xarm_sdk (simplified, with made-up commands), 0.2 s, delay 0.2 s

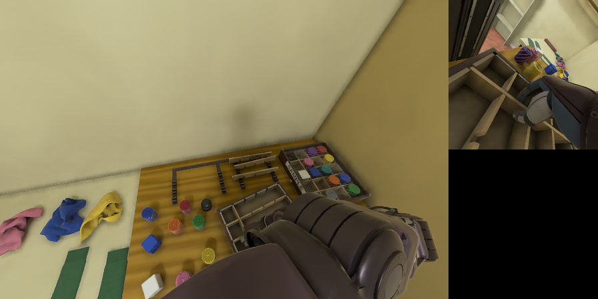R 142 -182 870, 5 6 -100, 20 98 6, 16, tips 12 24 105, 20 53 105, 6 53 105, -8 34 49, -19 35 45. Base. Camera 113 -43 1587, 54 -32 -78, -52 -85 0
arm.set_servo_cartesian([142.4, -181.8, 869.6, 176.3, 2.0, 168.5])
arm.set_gripper_position(172)
arm.move_thumb(12.3, 24.4, 104.5)
arm.move_index(20.5, 53.2, 105.2)
arm.move_middle(5.9, 53.4, 105.2)
arm.move_ring(-8.3, 33.8, 49.2)
arm.move_little(-18.5, 34.9, 44.8)
base.move(0.0, 0.0, 0.0)

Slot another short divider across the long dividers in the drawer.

arm.set_servo_cartesian([175.2, -208.2, 907.1, 179.8, -0.1, 155.5])
arm.set_gripper_position(206)
arm.move_thumb(12.3, 23.4, 104.5)
arm.move_index(20.6, 54.7, 105.4)
arm.move_middle(4.9, 55.7, 105.1)
arm.move_ring(-8.4, 33.8, 52.8)
arm.move_little(-17.3, 32.4, 49.0)
